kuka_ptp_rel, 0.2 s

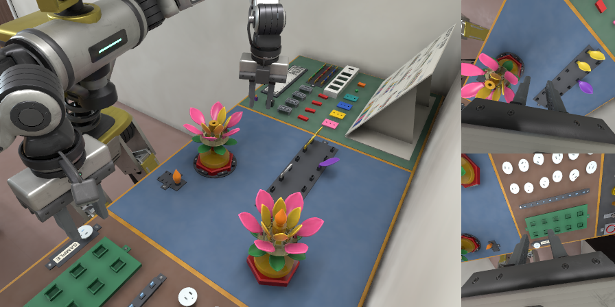R joints 107 84 -85 129 -75 106 59, 300 -330 237, 0 0 -100, -21 -98 0, 38. L joints 116 42 -114 111 -73 79 -13, 405 165 181, -2 -1 -100, 97 24 -2, 32. Torso joints 394. Base. Camera 607 -522 633, -28 69 -66, 92 39 1

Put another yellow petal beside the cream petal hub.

L: PTP_REL {A1 -2.06, A2 -2.41, A3 -3.66, A4 -11.78, A5 0.54, A6 -2.07, A7 12.42}
